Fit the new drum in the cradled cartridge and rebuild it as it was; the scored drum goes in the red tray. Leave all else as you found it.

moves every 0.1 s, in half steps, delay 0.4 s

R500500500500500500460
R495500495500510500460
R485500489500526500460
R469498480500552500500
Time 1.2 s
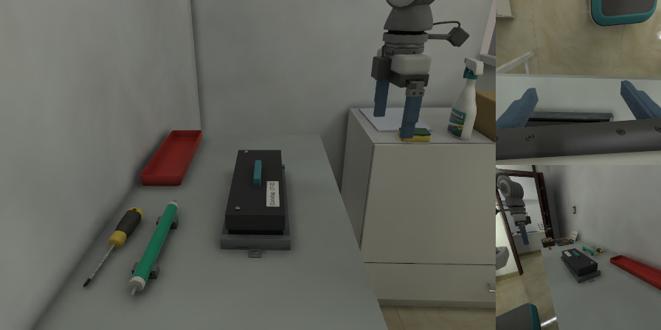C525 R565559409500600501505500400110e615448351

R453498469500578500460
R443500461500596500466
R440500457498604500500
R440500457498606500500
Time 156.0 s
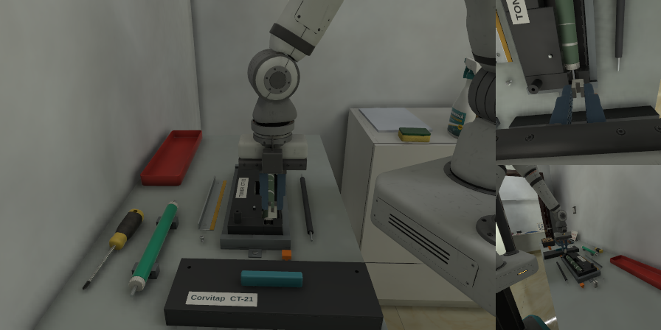C525 R509588388500600500600500492015e564457396

R524566487
R507570494
R502560500
R500544502
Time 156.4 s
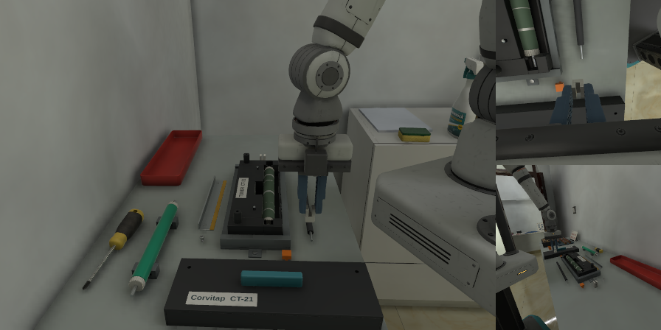C525 R523587381500600500600500492015e575452393

R500522500
hold
R500500500
hold
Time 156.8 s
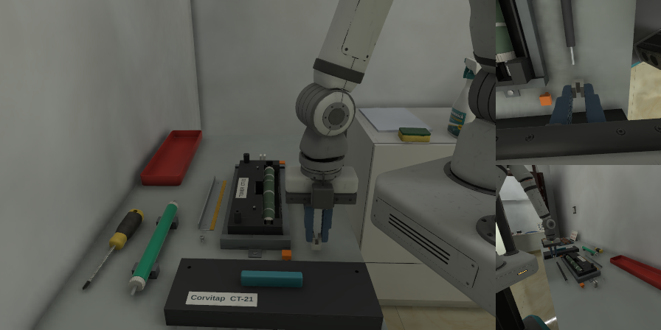C525 R526602379500600500600500492015e564457389

R500500500500500500513
hold
hold
hold
hold
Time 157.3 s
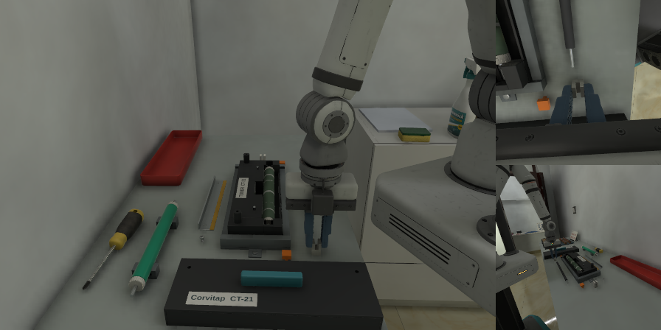C525 R526604379500600500600500492015e562459388

hold
R500496500
R500482500
R498464502500500500506
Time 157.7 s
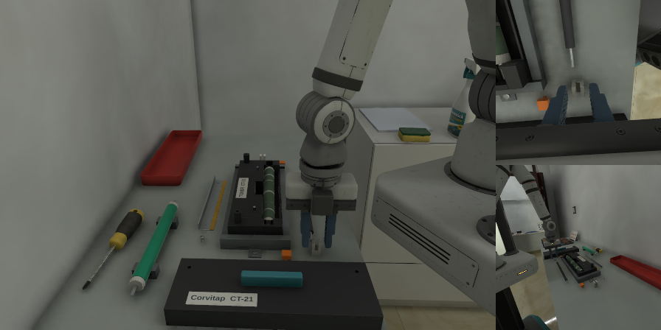C525 R526604379500600500600500492028e562459388

R495434513
R488416531
R473434567
R459468600
R447494619
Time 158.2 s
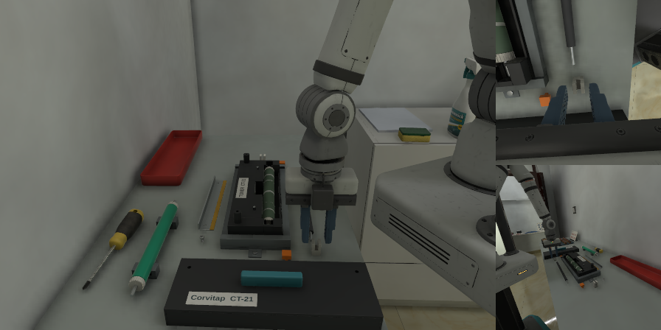C525 R526600379500600500600500492028e565457389

R447500621
R451506618
R455514609
R467536580
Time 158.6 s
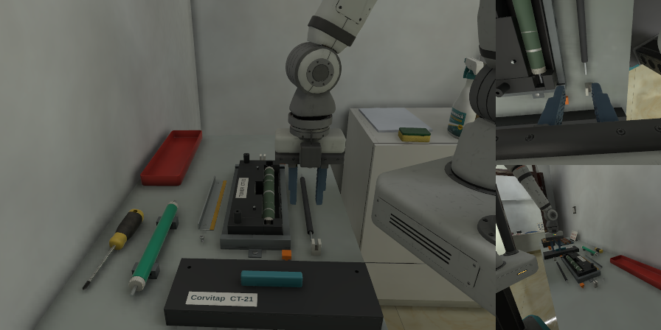C525 R521587392500600500600500492034e574452398

R481554547
R492562520
R497556507
R500540500
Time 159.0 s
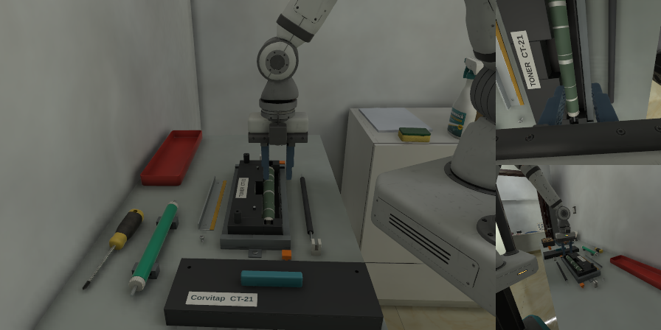C525 R511588416500600499600500492034e567455408

R500524498500500502483
R500512500
hold
R500500500
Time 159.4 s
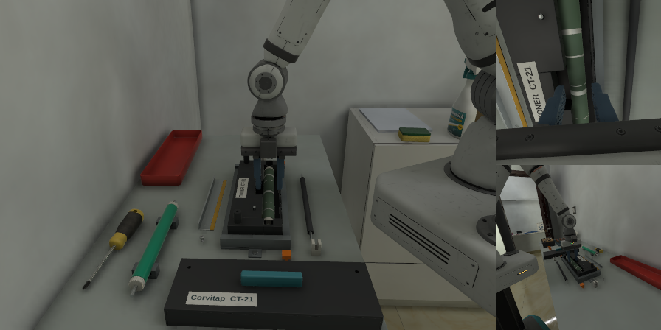C525 R508598422501600500600499492034e557462413

hold
R500500500500500500493
R500500500500500500504
hold
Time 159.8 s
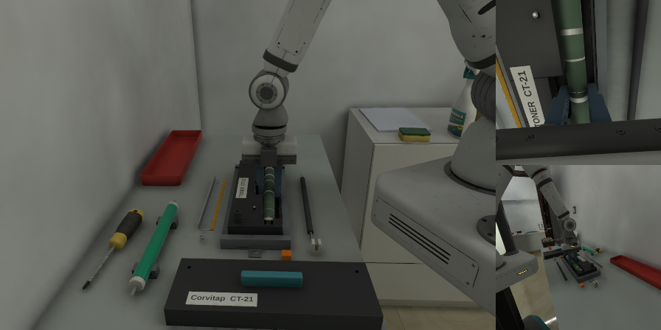C525 R508603422500600500600500493024e555463413

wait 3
R500472500
R496442503
R480422520
R456424544500500502500
R430452567
R415482583499500504500
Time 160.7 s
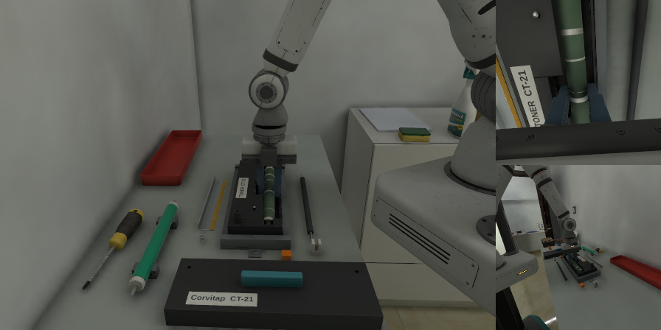C525 R508601422500600500600500493023e556462413

R408500590
R407500593501500506500
R408498590
R408500590501500506500
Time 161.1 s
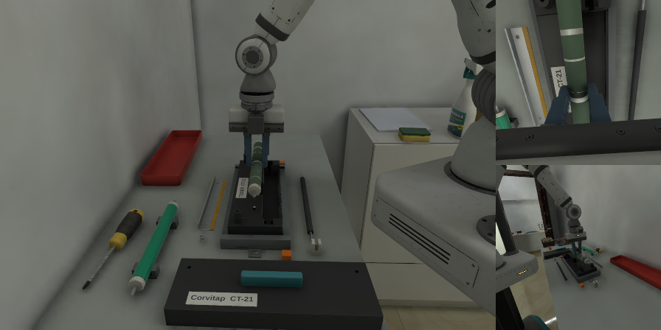C525 R500587431499600500600501493023e562459415

R406502591501500506500
R406500591501500506500
R408498590501500506500
R408500588501500506500
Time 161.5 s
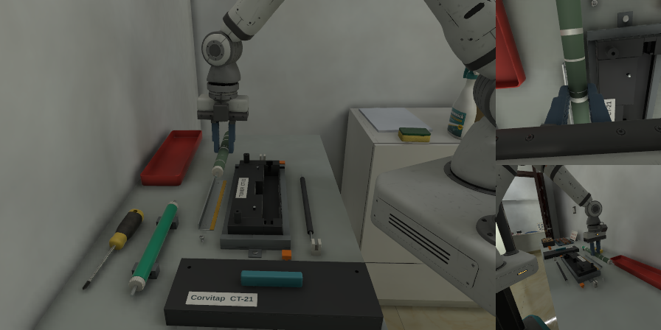C525 R483586447496600500600504493023e551469425

R411504586501500506500
R420508578501500506500
R445516552
R473524526
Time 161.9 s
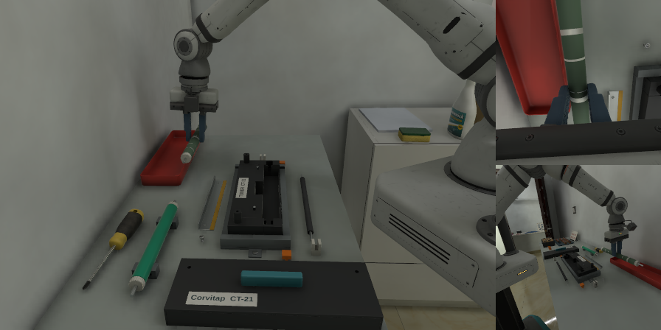C525 R462586469493600500599507493023e541483435

R491516506
hold
R500498500
R500500500
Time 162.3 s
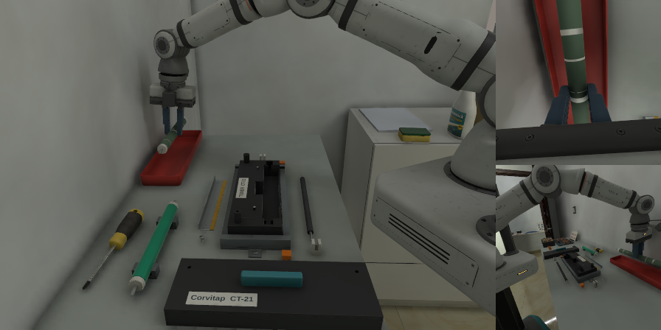C525 R447588484490600500599510493023e532503443

R500502500
R503512505500498498500
R504524509499498496500
R505544513
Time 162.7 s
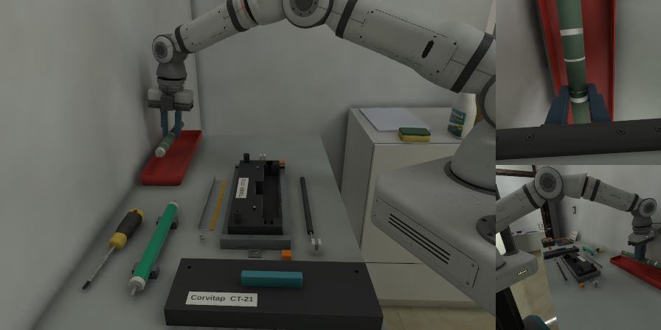C525 R445590485490599501599510493023e531506444

R505558513501500496500
R504552509
R500538502
R500518500
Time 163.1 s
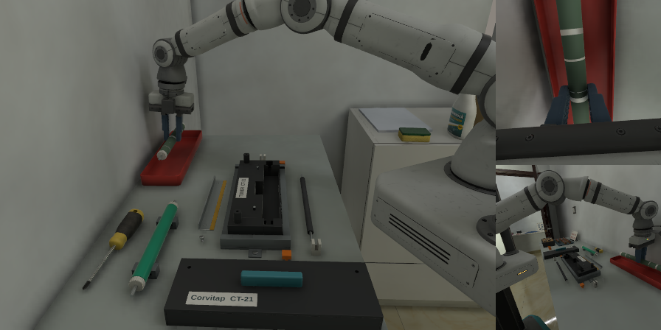C525 R446594487492600500599508494023e530508445

hold
hold
hold
hold
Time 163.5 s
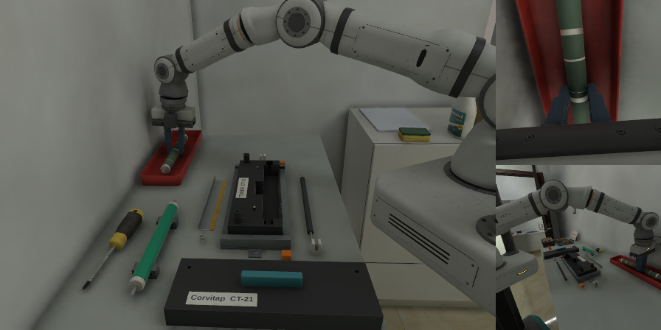C525 R446604488493600501600507494023e529515446

hold
R500502500
R500506500
R500508500
R500508500
R500498500
hold
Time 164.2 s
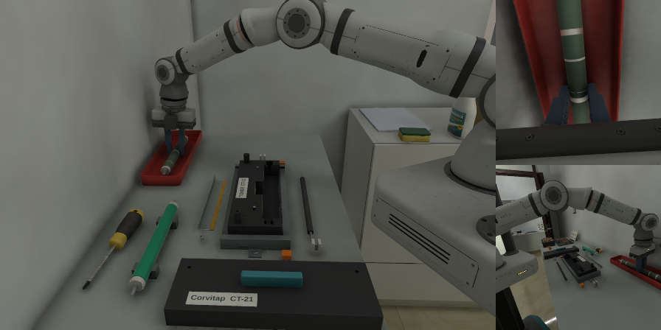C525 R446605488493600501600507494023e529516447

hold
hold
hold
hold
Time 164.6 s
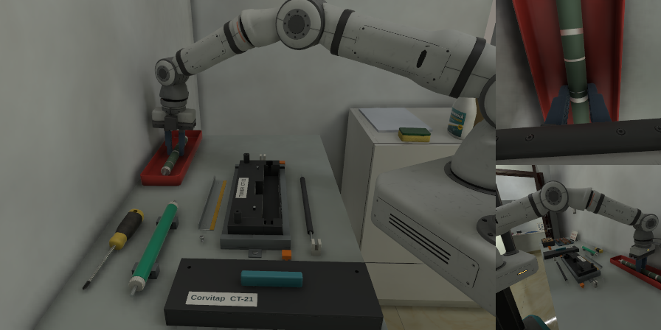C525 R446605488493600501600507494023e528516447

R500500500500500500511
hold
hold
hold
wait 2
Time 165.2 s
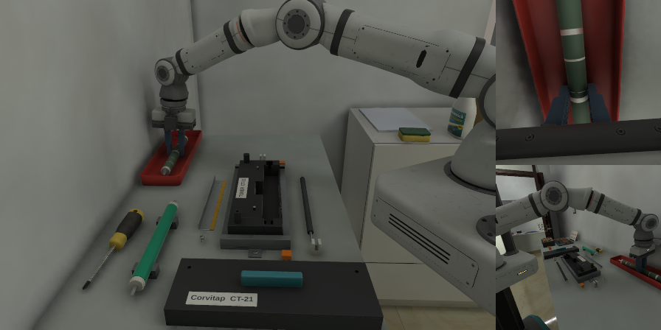C525 R446605488493600501600507494023e528516447

R502490498
R502474498
R502456481
R506446450500500498500
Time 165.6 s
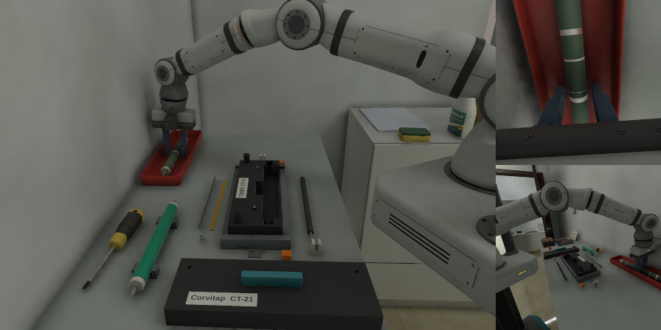C525 R446605488493600501600507494034e528516447

R513452412
R515474383499500496500
R518492370
R517500366499500496500
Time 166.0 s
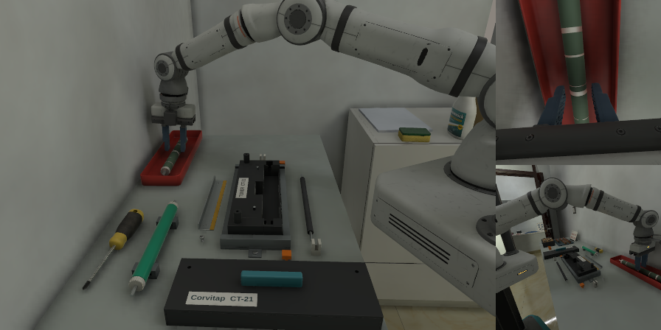C525 R446602488493600501600507494034e529512446

R519498365499500496500
R519500365499500496500
R517500366499500496500
R518500368499500496500
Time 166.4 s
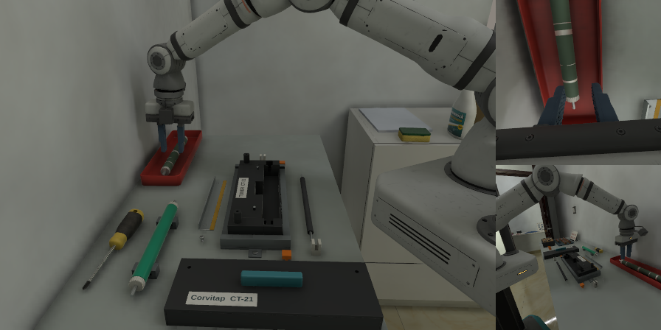C525 R449594468495600500600505494034e531497434

R518500370499500496500
R517500374499500496500
R514506397
R509514435
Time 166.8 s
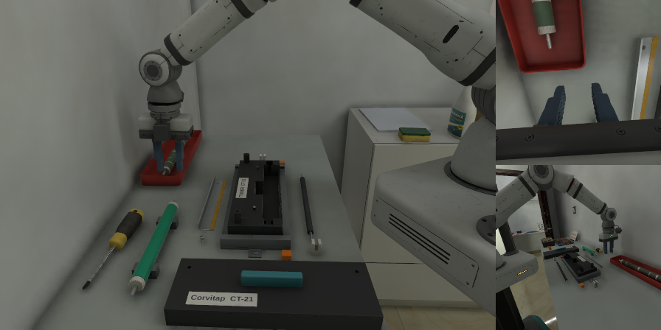C525 R452594437497600500600503493034e533488419

R504516471
R500510490
R500502498500500498500
hold
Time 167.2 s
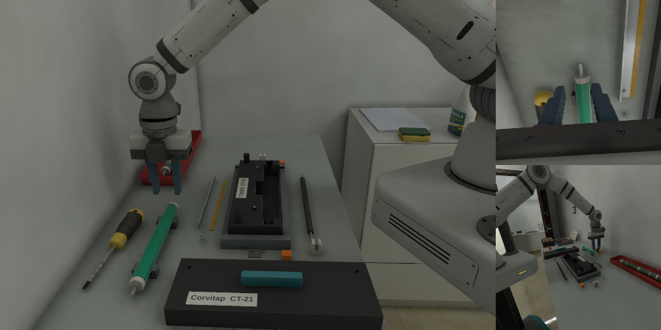C525 R456595411499600501600501494034e534484406

hold
hold
R499502484
R498504462
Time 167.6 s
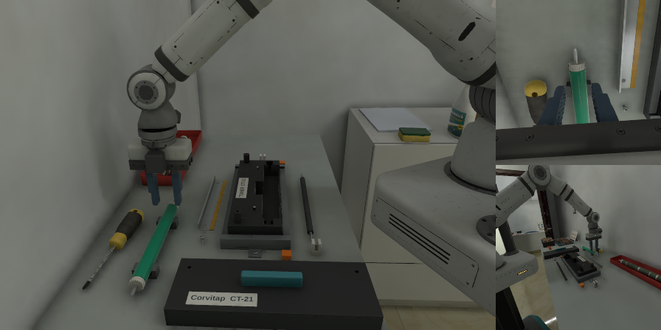C525 R456597407500600500600500493034e533485404

R497508435
R495510417
R495516417
R496522431
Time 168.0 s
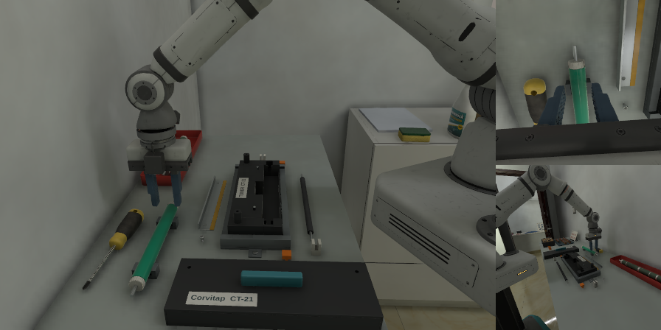C525 R456597405500600500600500493034e533485404

R498526462
R499526486
R500518500
hold
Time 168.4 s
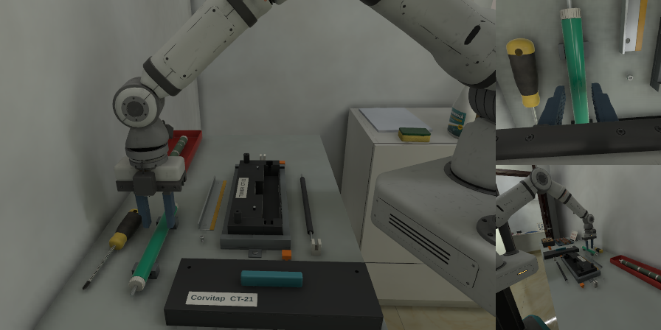C525 R455600389500600501600500494034e531487396

R500500500
R500500500498498500483
R500500500
R500500500500500500500
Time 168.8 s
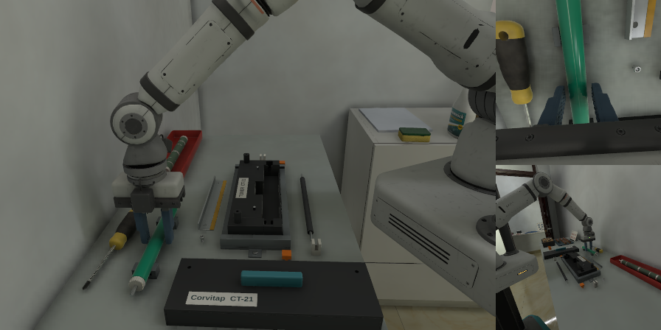C525 R455604386500600500600500493034e530490393

hold
hold
hold
R500500500500500500493
